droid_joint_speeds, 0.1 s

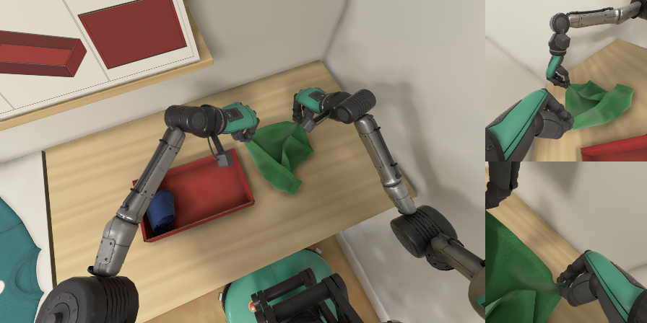R joints 32 17 -11 100 17 -78 7, 599 -205 85, 8 1 -100, 99 12 8, 0, tips 16 33 124, 25 47 125, 4 48 126, -13 47 122, -27 49 109. L joints 79 27 -73 76 100 -58 -40, 565 -19 138, 2 -14 -99, -18 97 -14, 0, tips 13 -41 124, 22 -46 124, 5 -49 127, -12 -47 122, -28 -49 109. Torso joints 240. Base. Camera 300 103 676, 35 -14 -93, -38 -93 0

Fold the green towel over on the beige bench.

[0.00, 0.07, 0.12, 0.14, 0.13, -0.05, -0.05, 1.00, 0.000, 0.000, 0.000, 0.000, 0.000, 0.000, 0.000, 0.000, 0.000, 0.000, 0.000, 0.000, 0.000, 0.000, 0.000, 0.03, -0.01, 0.06, 0.03, 0.00, 0.04, 0.08, 1.00, 0.000, 0.000, 0.000, 0.000, 0.000, 0.000, 0.000, 0.000, 0.000, 0.000, 0.000, 0.000, 0.000, 0.000, 0.000, 0.000, 0.000, 0.000, 0.00]
